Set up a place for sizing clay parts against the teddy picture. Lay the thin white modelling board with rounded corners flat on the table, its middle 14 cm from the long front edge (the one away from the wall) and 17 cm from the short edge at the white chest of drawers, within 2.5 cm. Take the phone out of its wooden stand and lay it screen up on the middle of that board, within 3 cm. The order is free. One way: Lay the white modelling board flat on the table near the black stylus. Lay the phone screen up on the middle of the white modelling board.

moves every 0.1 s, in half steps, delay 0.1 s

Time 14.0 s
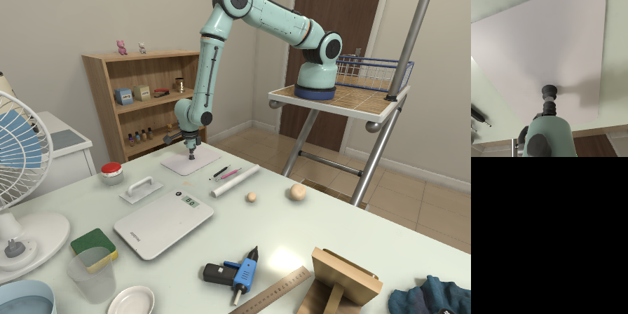C529 R459617457500600500425500566040e498482466

hold
hold
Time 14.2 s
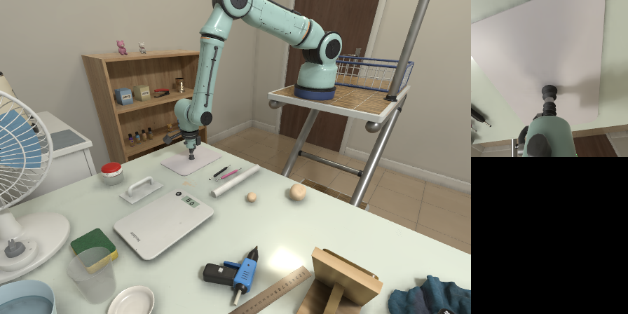C529 R459617457500600500425500566040e498482466

R503476500
R504450496
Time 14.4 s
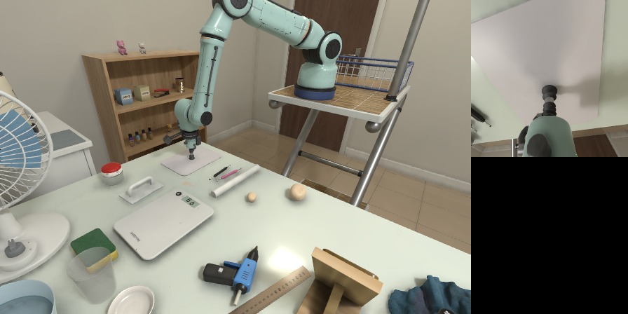C529 R459616457500600500425500566040e498481466

R513428485497500503500
R528420471494500505500
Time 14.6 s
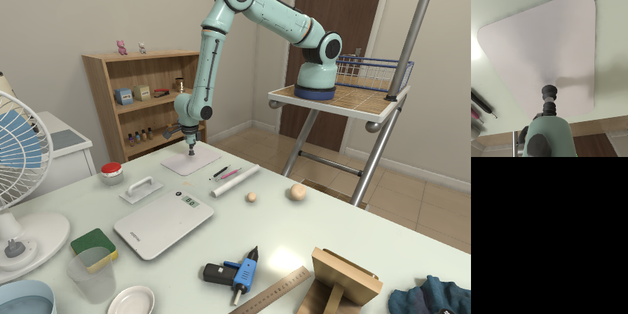C529 R459610456499600500425500566040e499477467

R546428452490500507500
R562446435487500509500
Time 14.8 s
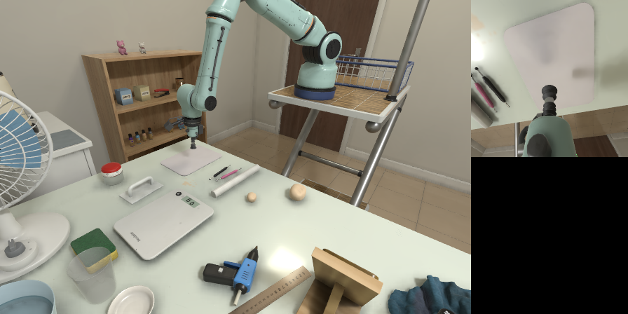C529 R463601452497600497425500566040e504469466

R570466425485500511500
R573480419484500512500
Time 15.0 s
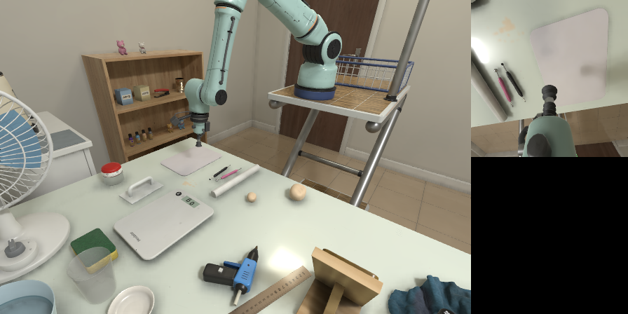C529 R470596444493599491425501566040e510462463

R575486420484500512500
R575486420485500514500
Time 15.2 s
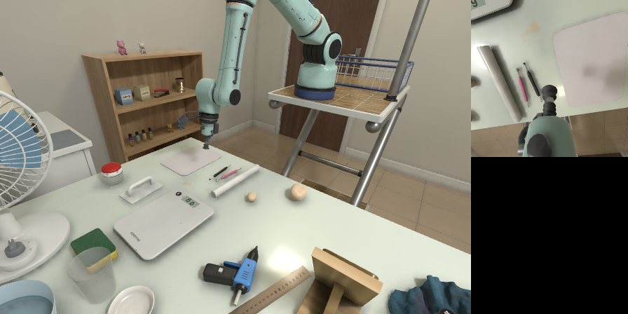C529 R478595435488598485425501566040e516459456

R575486420485500514500
R574486418484500512500
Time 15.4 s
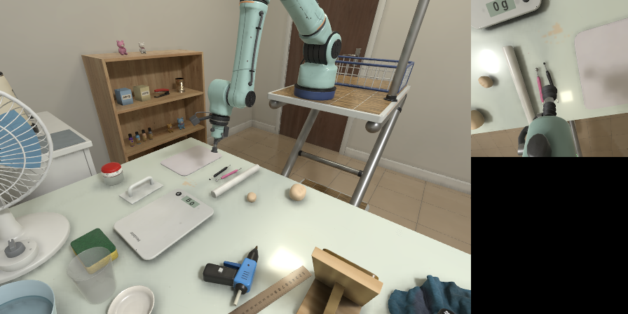C529 R486594426484597480425501566040e524458448

R573486419484500512500
R573486419482500513500
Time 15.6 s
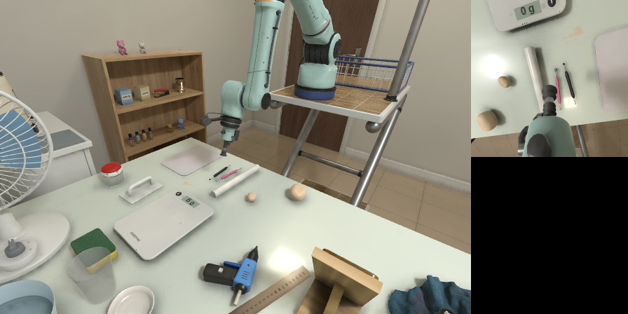C529 R494592417479594474425502566040e532457441

R574488421482500513500
R575488420484500512500
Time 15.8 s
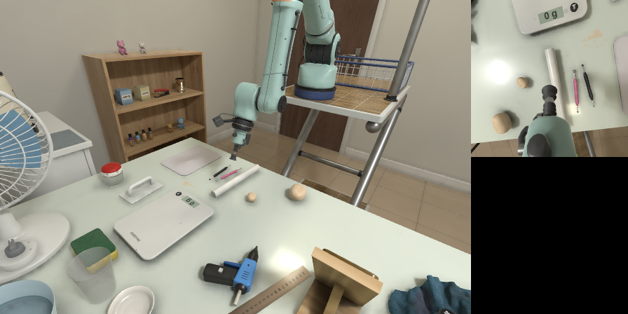C529 R502591408475591468425502566040e541457434

R575486420485500514500
R573486419485500514500
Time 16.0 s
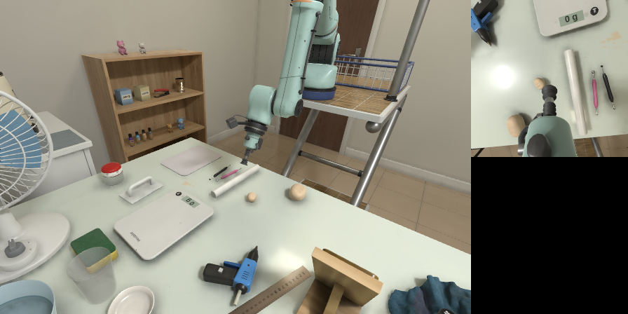C529 R510590399470588462424503565040e551457428

R573486419484500512500
R574486421482500513500
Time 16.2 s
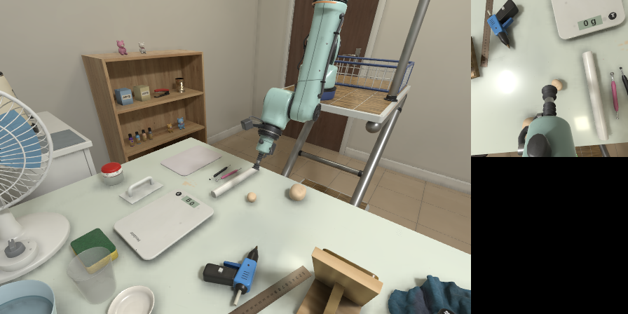C529 R518588390466584457424503565040e562458423

R574486421482500513500
R573486419484500512500
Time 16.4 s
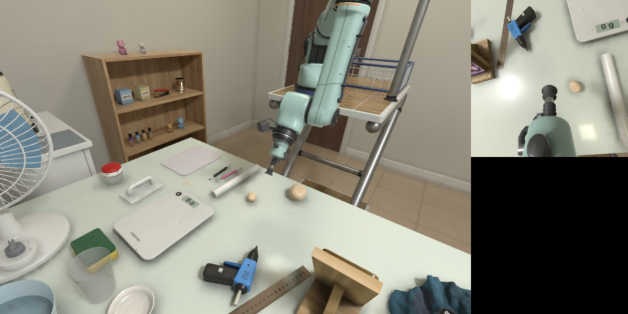C529 R527587381462579452424503565040e573460419

R573488419485500514500
R574486421484500515500
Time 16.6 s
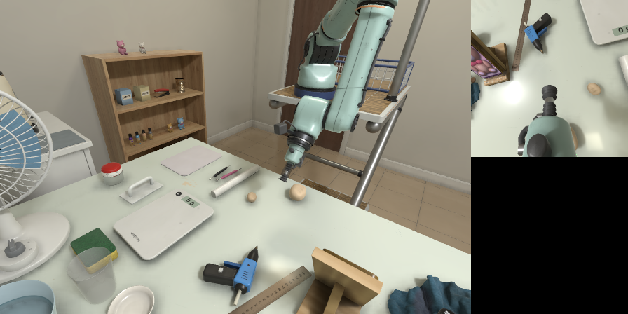C529 R535586372459574448424504565040e583462416

R574486421482500513500
R574486421484500512500
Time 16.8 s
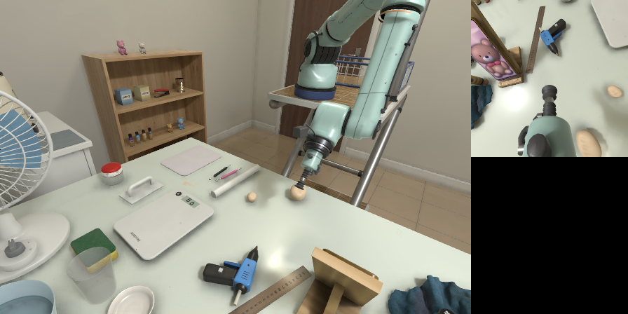C529 R543584363455568443424504565040e595466415

R574486421484500512500
R570488419484500512500
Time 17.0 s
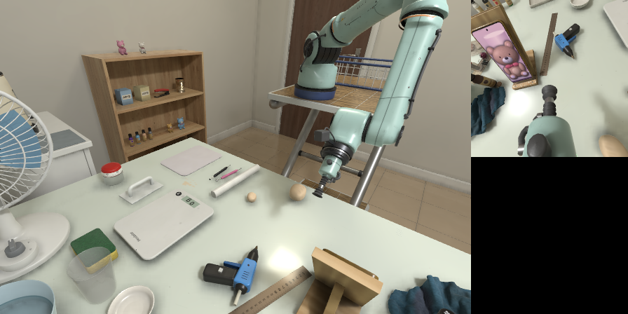C529 R551583354452563439424504564040e606470414

R557496415485500514500
R543504408487500512500
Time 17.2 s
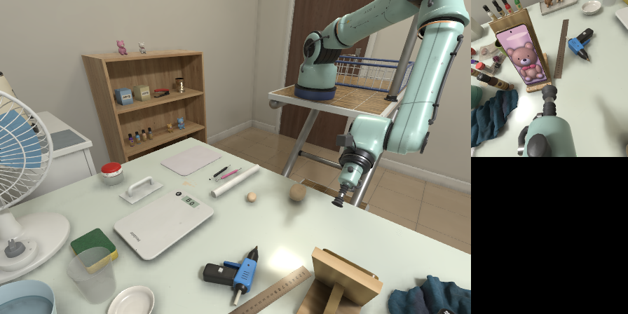C529 R558582345449557436424504564040e616475414

R519514417488500508500
R496522430493500504500
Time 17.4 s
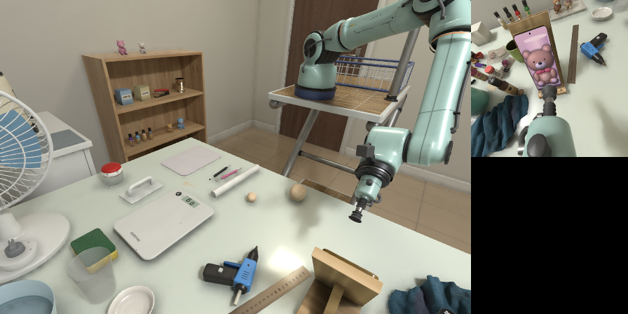C529 R562584334447552433423504564040e623484413

R482522451
R481516471
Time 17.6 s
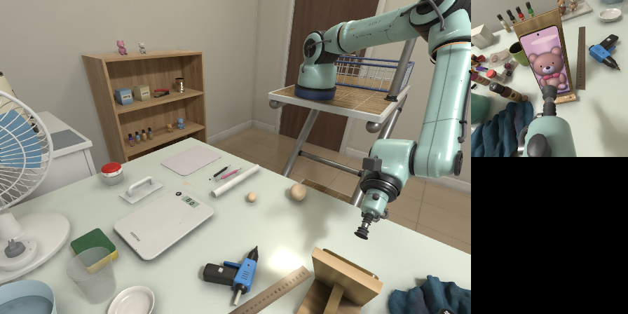C529 R561587327446550432423504564040e622491411

R488506487
R496502498
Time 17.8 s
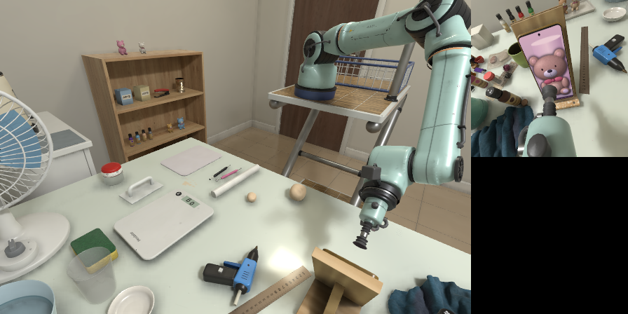C529 R559588324446550432423504564040e620494409

hold
hold
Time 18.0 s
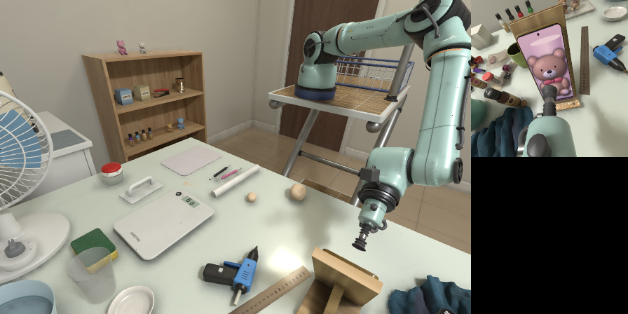C529 R559589324446550432423504564040e619495409

R500496503499500501500
hold
hold
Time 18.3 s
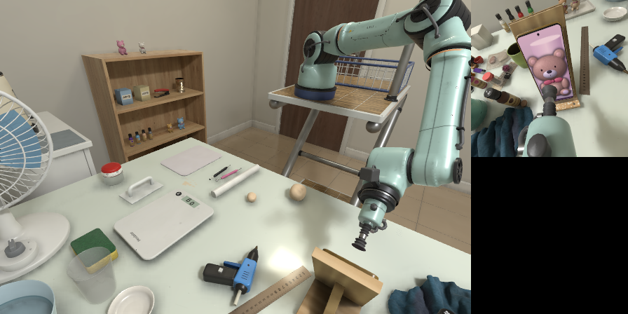C529 R559589324446549432423504564040e619495409

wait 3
R500496503
R498496504
hold
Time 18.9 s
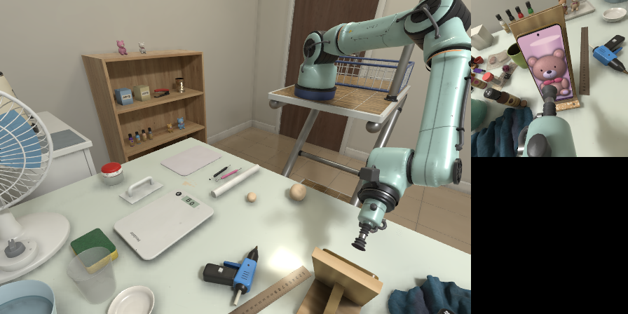C529 R559589324446549432423504564040e619495409

hold
hold
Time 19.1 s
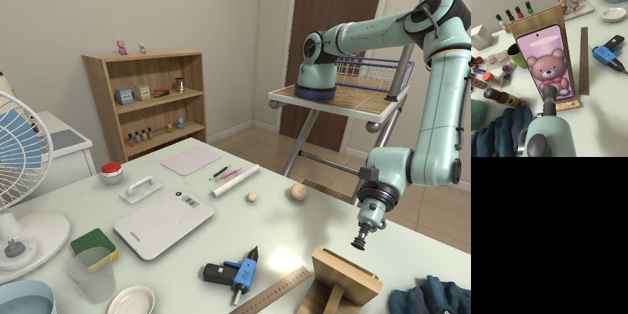C529 R559589324446549432423504564040e619495409

R492502494500500500460
R482508484
R475512476500502500500
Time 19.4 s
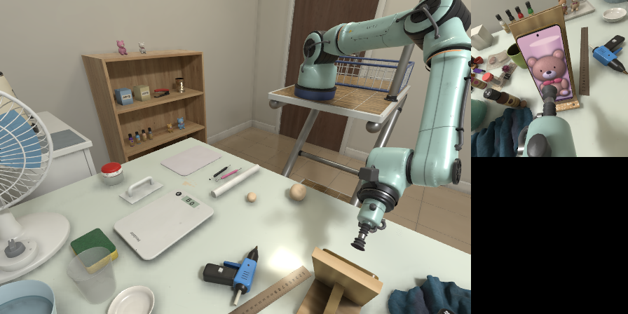C529 R558589324446549432423504564040e619495408

R474514475e471528486
R478514476e474526489
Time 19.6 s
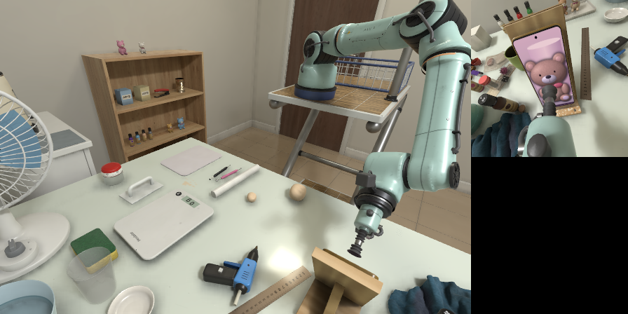C529 R555591321445549432424504565000e615498407

R482512481e475520491
R488508487500500500500e480514494
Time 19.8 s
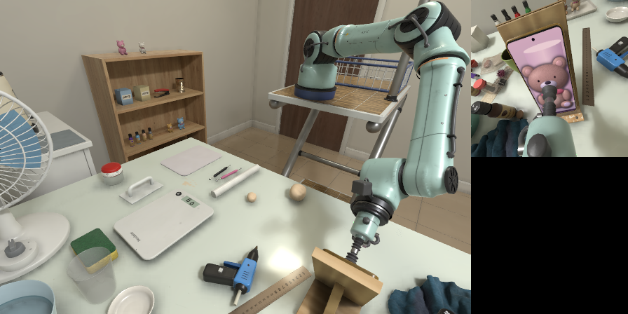C529 R553593318445549432424504565000e612501406

R492502494
R497500497
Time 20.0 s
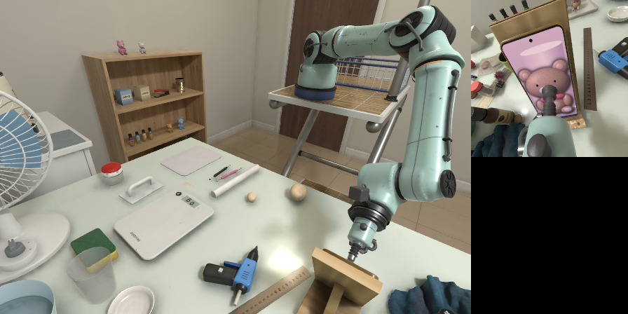C529 R551594316445549433424504565000e610502405

R500498500
hold
